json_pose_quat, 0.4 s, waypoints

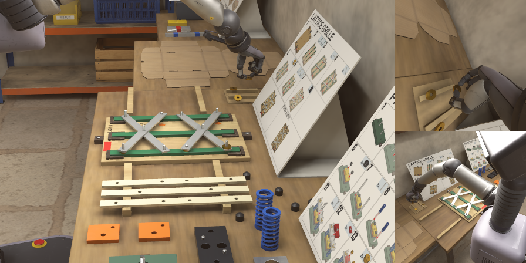R 666 -145 49, 0 0 -100, 96 29 0, 7, tips 15 24 91, 15 51 92, 6 38 53, -9 35 47. Base. Camera -46 -1701 628, 31 86 -40, 94 -33 1
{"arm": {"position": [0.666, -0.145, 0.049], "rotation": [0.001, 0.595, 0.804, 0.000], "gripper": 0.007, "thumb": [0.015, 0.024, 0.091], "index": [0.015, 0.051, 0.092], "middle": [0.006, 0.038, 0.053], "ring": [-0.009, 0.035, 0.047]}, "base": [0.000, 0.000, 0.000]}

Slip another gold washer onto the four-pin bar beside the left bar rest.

{"arm": {"position": [0.522, -0.227, 0.077], "rotation": [-0.002, 0.403, 0.915, -0.002], "gripper": 0.000, "thumb": [0.015, 0.032, 0.088], "index": [0.016, 0.044, 0.089]}}
